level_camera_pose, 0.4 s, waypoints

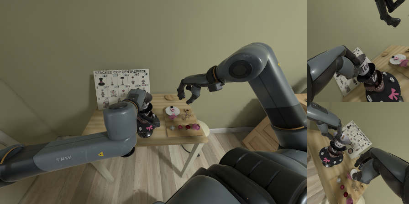R 137 262 351, -7 99 11, -57 -13 81, 19, tips 17 29 123, 25 65 125, 6 65 125, -13 40 66. L -52 301 358, 2 86 52, -8 52 -85, 0, tips 17 -39 123, 24 -55 125, 6 -53 124, -14 -43 56. Base. Head -34 39. Camera 1303, 0 62 78, 100 0 0
R534566338493599511443487581019t500500500i500500500m500500500r500500500 L487575340502586552492552415000t500500500i500500500m500500500r500500500 B500500500 E500500

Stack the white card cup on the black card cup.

R534565338m500499500 L487578340t507464480i498522489m500519489
